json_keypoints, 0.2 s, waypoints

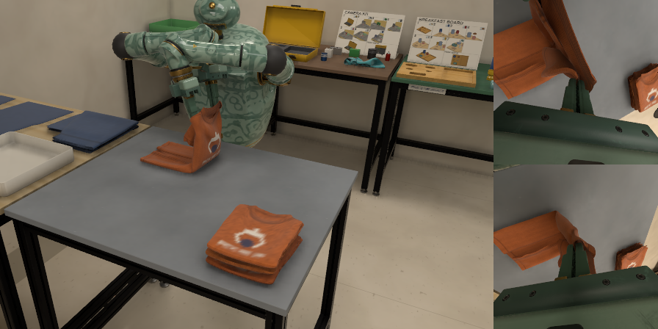R 414 129 201, 21 29 -93, 0 96 29, 3. L 544 131 196, 0 29 -96, 57 78 24, 2. Base. Camera 1638 798 686, -81 -36 -45, -42 91 3
{"right": {"points": [388.8, 94.8, 313.5, 414.2, 118.3, 198.1, 414.2, 140.0, 204.7]}, "left": {"points": [544.7, 95.3, 310.5, 550.8, 139.4, 198.5, 538.0, 121.8, 193.1]}, "base": [0.0, 0.0, 0.000]}

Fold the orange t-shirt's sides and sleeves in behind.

{"right": {"points": [388.4, 108.9, 312.9, 413.9, 131.4, 197.1, 413.9, 155.6, 204.6]}, "left": {"points": [544.6, 109.5, 310.8, 549.9, 152.8, 198.6, 538.4, 137.2, 193.8]}, "base": [0.0, -12.6, 0.000]}
